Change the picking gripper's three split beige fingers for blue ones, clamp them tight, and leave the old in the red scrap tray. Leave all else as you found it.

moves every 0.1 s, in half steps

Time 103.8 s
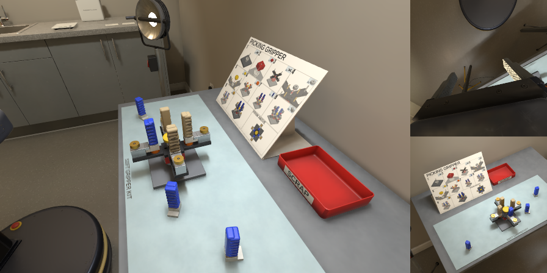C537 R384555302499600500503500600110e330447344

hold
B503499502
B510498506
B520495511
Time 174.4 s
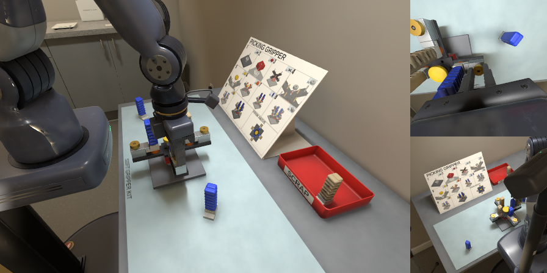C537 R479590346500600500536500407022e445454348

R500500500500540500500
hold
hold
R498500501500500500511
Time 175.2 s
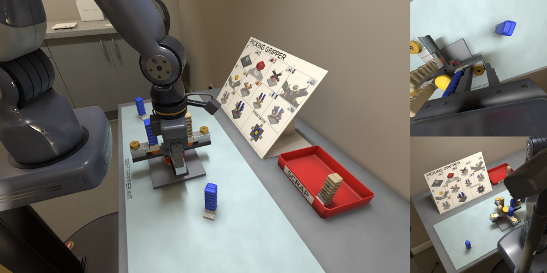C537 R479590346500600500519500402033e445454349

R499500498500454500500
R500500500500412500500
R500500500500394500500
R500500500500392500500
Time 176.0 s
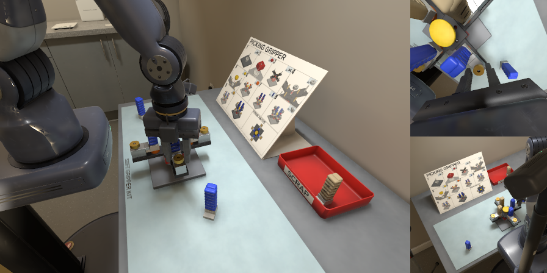C537 R479590346500600500600500499033e445454349

R500500500500392500500
R499500498500392500500
R500500500500390500500
R500498500500390500500
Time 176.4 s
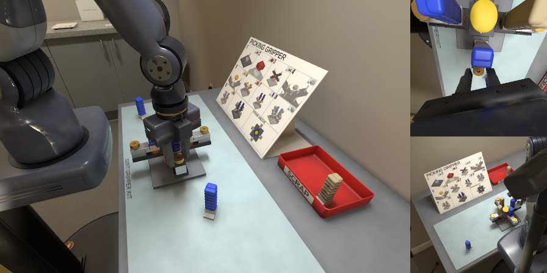C537 R479590346500600500569500572033e445454349

R498498501500390500500
R497500499499392498500
R499500498499390498500
R499500498500390500500
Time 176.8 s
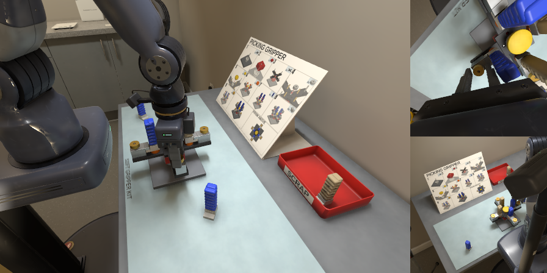C537 R479590346500600500493500600033e445454349

R500500500500392500500
R500500500500390500500
R500498500498392501500
R499498498497390499500
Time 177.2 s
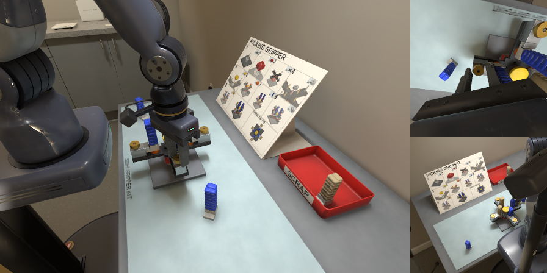C537 R479590346500600500422500563033e445454349

R500500500499392498500
R498500501500392500500
R499500498500392500500
R499498498500392500500
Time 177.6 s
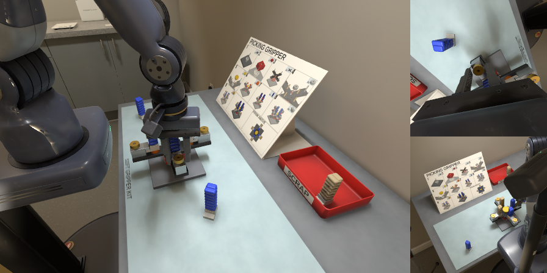C537 R479590346500600500400500497033e445454348

R500500500500390500500
R500500500499390498500
R499500498499392498500
R497498499500400500500
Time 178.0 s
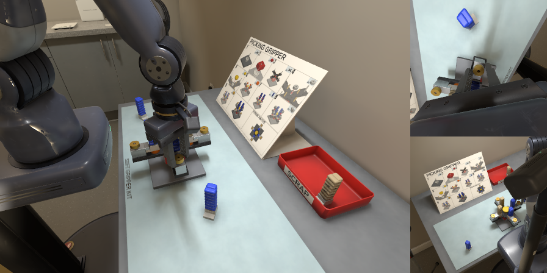C537 R479590346500600500443500418033e445454348

R498498501500436500500
R500500500
hold
R499500498500500500467
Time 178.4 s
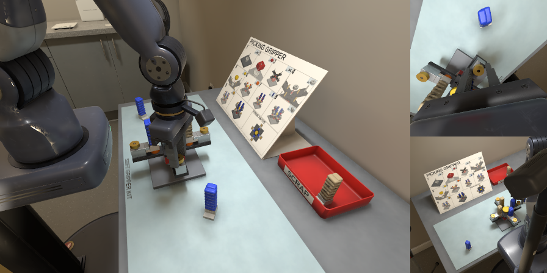C537 R479590346500600500468500405033e445454348

hold
hold
hold
R500498500500508500500
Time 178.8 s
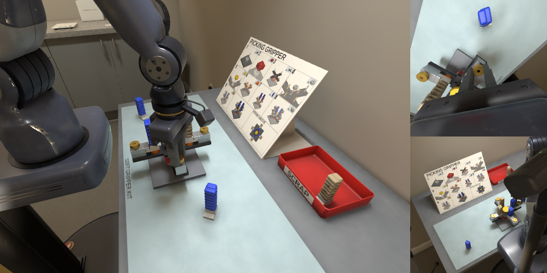C537 R479590346500600500468500405024e445454348

R500498500500546500500
R500500500500588500500
R500500500500604500500
R500498500500608500500
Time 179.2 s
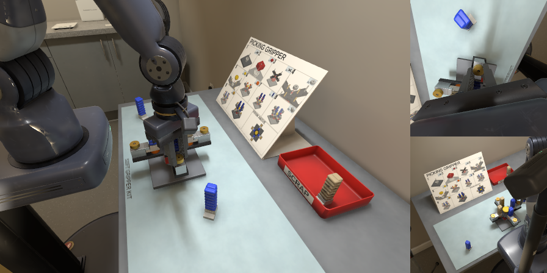C537 R479590346500600500424500435024e445454349

R500498500500610500500
R500500500502610499500
R500500500503610501500
R499500498503610501500
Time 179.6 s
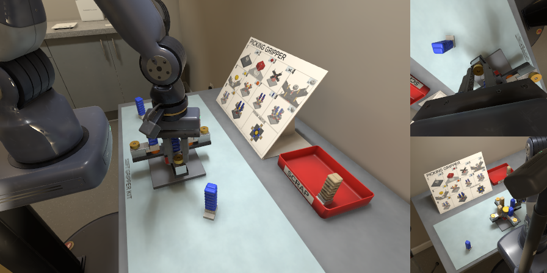C537 R479590346500600500401500512024e445454349

R499500498500610500500
R499498498500608500500
R498498501500608500500
R498500501501608502500
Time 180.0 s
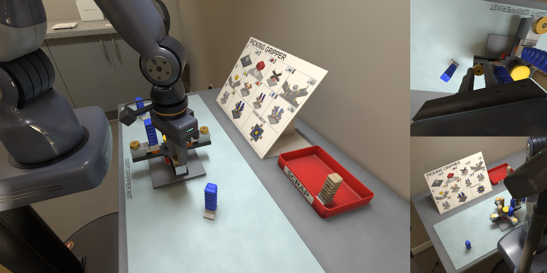C537 R479590346500600500441500581024e445454349

R498500501503610501500
R498500501502610499500
R498500501502610499500
R498498501503610501500
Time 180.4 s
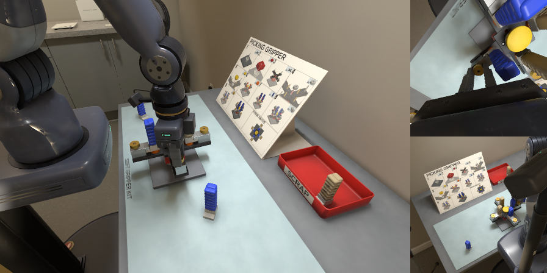C537 R479590346500600500519500598024e445454349

R498498501503608501500
R498500501502608499500
R498500501502610499500
R498500501502610499500
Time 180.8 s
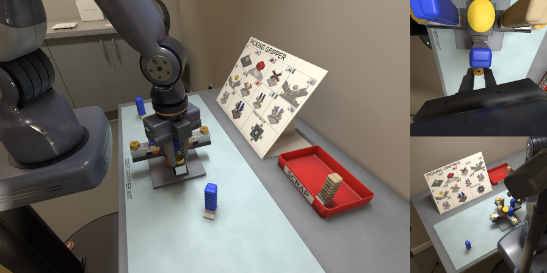C537 R479590346500600499585500553024e445454349

R498500501502608499500
R498498501502610499500
R498500501502608499500
R498500501502608499500
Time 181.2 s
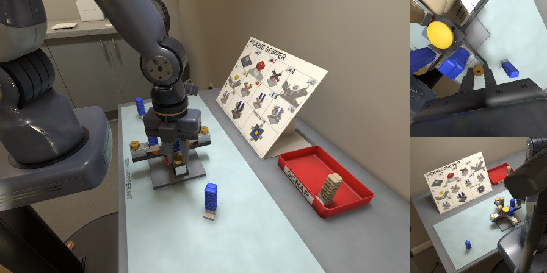C537 R479590346500600500599500484024e445454349

R500500500502610499500
R500500500502610499500
R500500500502608499500
R500498500500602500500
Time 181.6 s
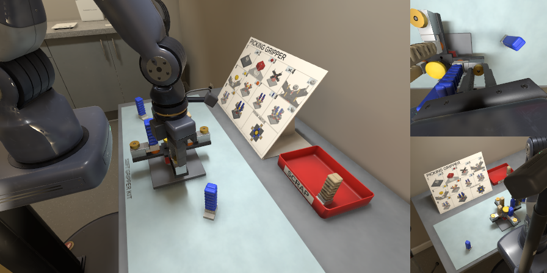C537 R479590346500600500556500417024e445454348

R500498500500566500500
hold
hold
hold
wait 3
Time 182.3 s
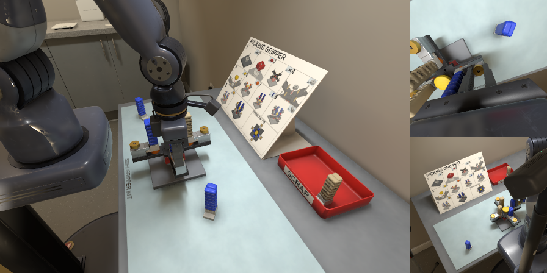C537 R479590346500600500520500402024e445454348

hold
R500498500500500500510
hold
hold
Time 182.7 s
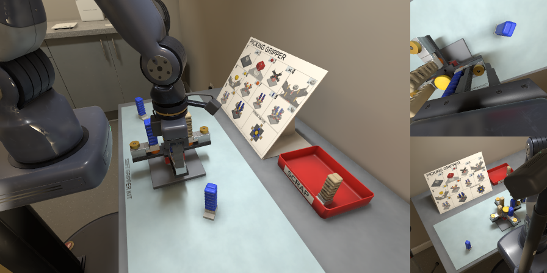C537 R479590346500600500520500402034e445454349

hold
R499498498500476500500
R499498498500432500500
R500500500500402500500
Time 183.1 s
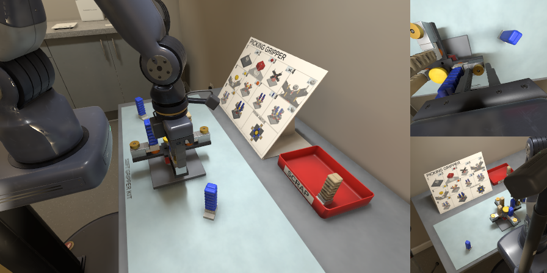C537 R479590346500600500542500409034e445454348

R500500500500392500500
R500500500500390500500
R499500498500390500500
R497500499500392500500
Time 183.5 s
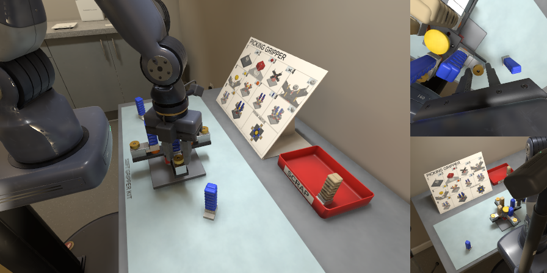C537 R479590346500600500595500469034e445454348

R498498501500392500500
R500498500500390500500
R500500500500392500500
R499500498500390500500
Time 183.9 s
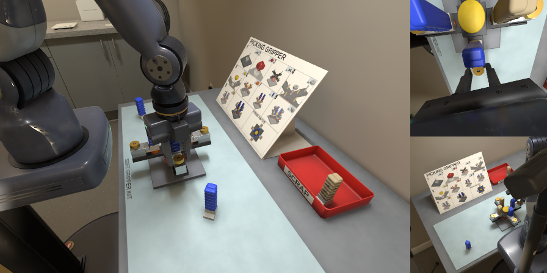C537 R479590346500600500588500548034e445454348

R499500498499390498500
R500500500499390498500
R500500500500392500500
R500498500500392500500
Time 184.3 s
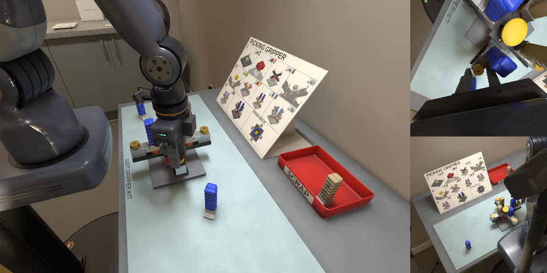C537 R479590346500600500514500599034e445454348

R499498498500392500500
R497500499498392501500
R500500500498390501500
R500500500500392500500
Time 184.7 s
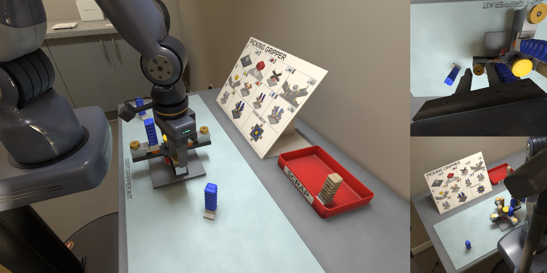C537 R479590346500600500437500577034e445454349

R499500498500392500500
R497500499499392498500
R498498501499390498500
R500498500500390500500
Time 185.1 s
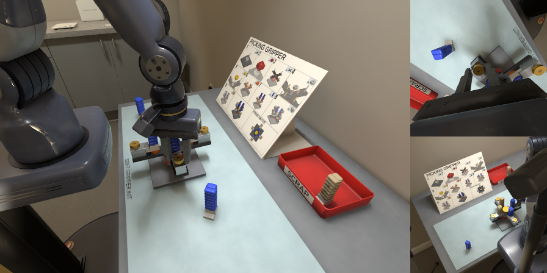C537 R479590346500600500400500506034e445454348

R500500500500392500500
R499500498500392500500
R499500498500392500500
R500500500499392498500
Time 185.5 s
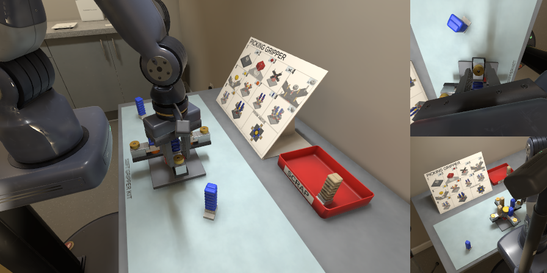C537 R479590346500600501427500432034e445454348

R500500500499392498500
R500498500500414500500
R499498498500458500500
hold
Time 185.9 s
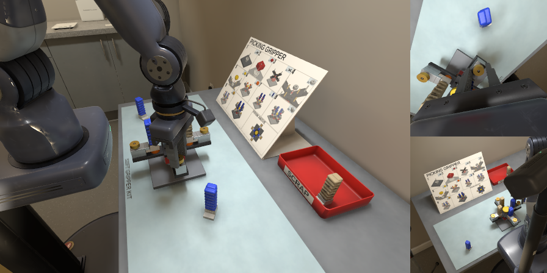C537 R479590346500600500468500405034e445454348

hold
R500500500500500500467
hold
hold
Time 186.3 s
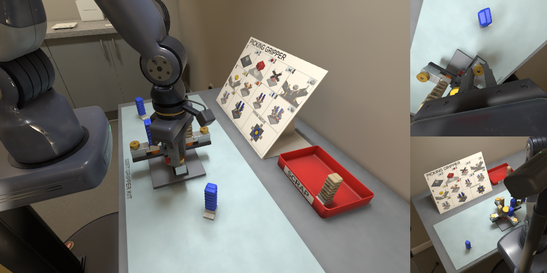C537 R479590346500600500468500405024e445454348

hold
R498500501500526500500
R498500501500568500500
R498500501500598500500
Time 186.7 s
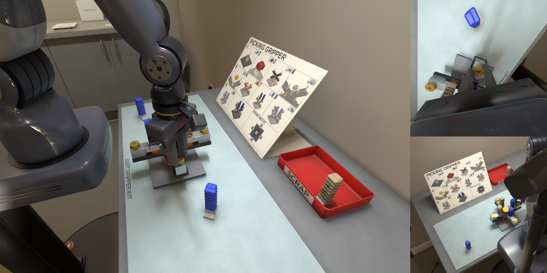C537 R479590346500600500439500421024e445454348

R498500501500608500500
R498500501502608499500
R500500500502610499500
R500500500503612501500
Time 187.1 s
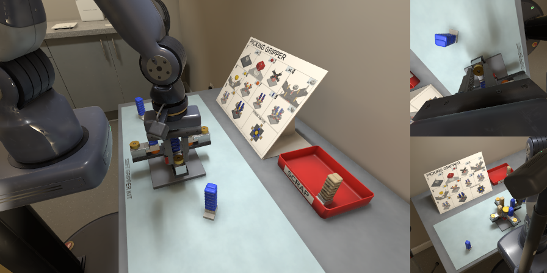C537 R479590346500600500400500492024e445454348

R500500500502608499500
R500500500500608500500
R500500500500610500500
R500500500502610499500
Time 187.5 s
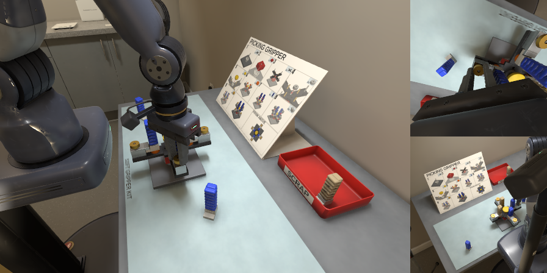C537 R479590346500600500426500567024e445454348

R500500500502610499500
R500500500503608501500
R500500500503608501500
R502500499502610499500
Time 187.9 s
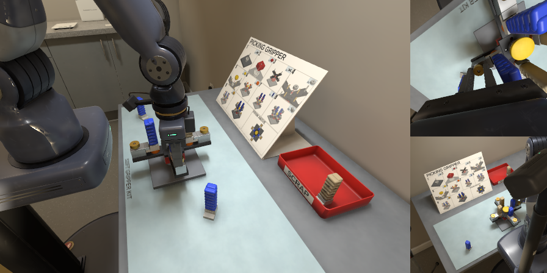C537 R479590346500600500499500600024e445454348

R502500499500608500500
R502500499502608499500
R502500499502610499500
R502500499502610499500
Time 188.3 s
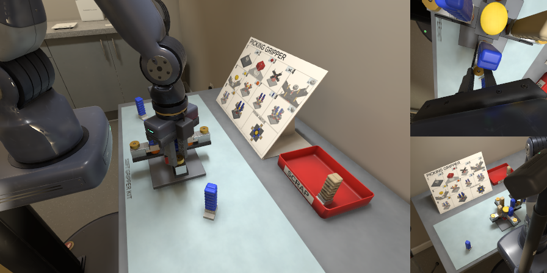C537 R479590346500600500572500569024e445454349

R501500497502610499500
R501500497502608499500
R501500497500610500500
R501500497500610500500
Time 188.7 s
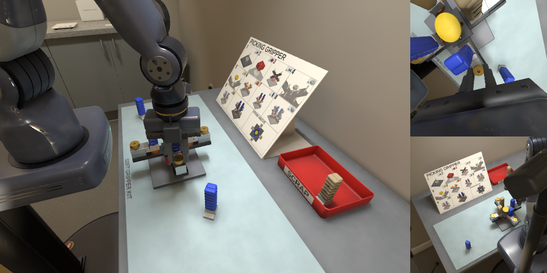C537 R479590346500600500600500494024e445454348

R499500498500610500500
R499500498500608500500
R499500498500608500500
R499500498500610500500
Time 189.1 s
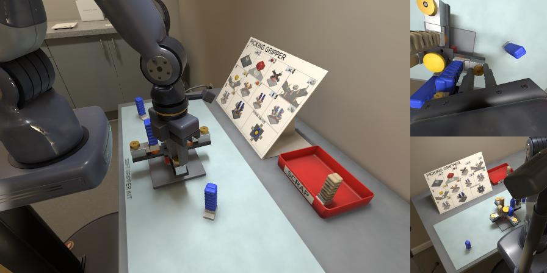C537 R479590346500600500571500430024e445454348

R499500498500610500500
R499500498500584500500
R499500498500540500500
hold
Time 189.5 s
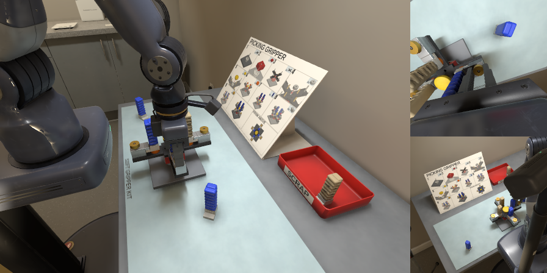C537 R479590346500600500520500402024e445454349

hold
R499500498500500500510
hold
hold
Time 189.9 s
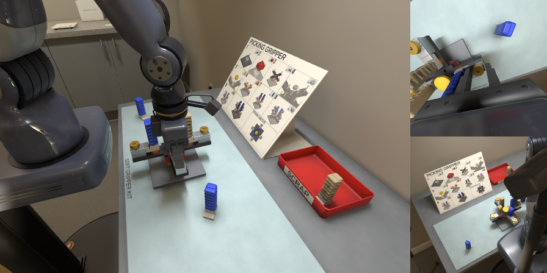C537 R479590346500600500520500402034e445454348

hold
R498498501500492500500
R498498501500454500500
R500500500500414500500
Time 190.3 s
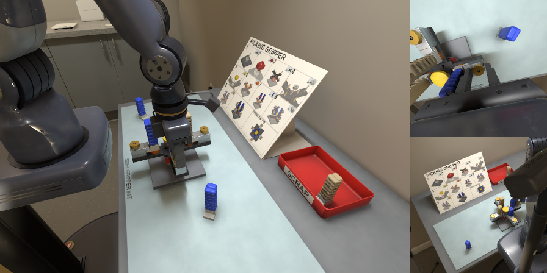C537 R479590346500600500542500409034e445454349

R500500500500394500500
R499500498500392500500
R499500498500392500500
R500500500500392500500
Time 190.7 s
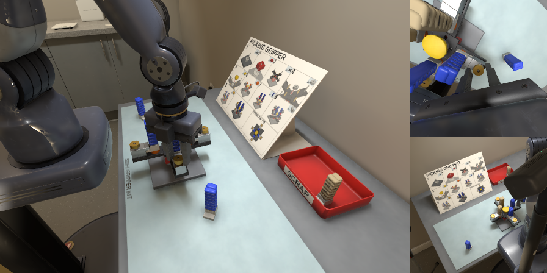C537 R479591346500600500595500468034e445454348

R500498500500392500500
R500498500500390500500
R499500498500392500500
R497500499500390500500
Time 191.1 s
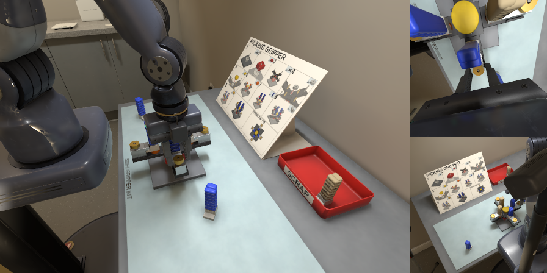C537 R479590346500600500588500548034e445454348

R498500501500390500500
R500500500499390498500
R500500500499392498500
R499498498500390500500
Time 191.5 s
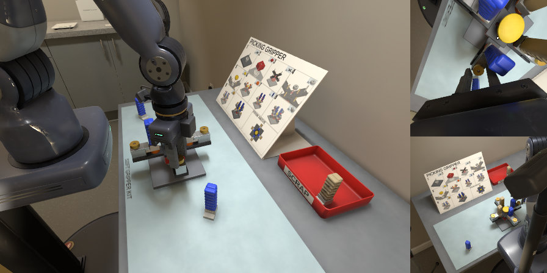C537 R479590346500600500524500597034e445454348

R499498498500392500500
R500500500500392500500
R500500500498392501500
R500500500497390499500
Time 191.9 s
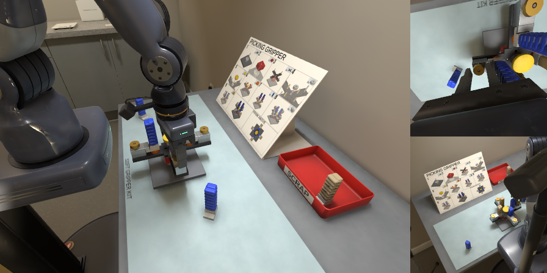C537 R479590346500600500445500584034e445454348

R498500501499390498500
R497500499500390500500
R499498498500390500500
R500498500500390500500
